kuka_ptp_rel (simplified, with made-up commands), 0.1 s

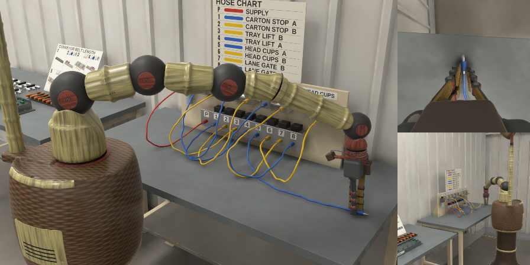R joints 66 77 8 30 -3 60 36, 373 -790 21, -2 -9 -100, -98 18 0, 13. Torso joints 341. Base. Camera -959 -829 805, 85 37 -38, 39 -92 -2

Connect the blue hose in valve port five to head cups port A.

PTP_REL {A1 -0.02, A2 -2.93, A3 1.34, A4 2.30, A5 0.23, A6 -0.87, A7 -0.47}
GRIP(0.2)
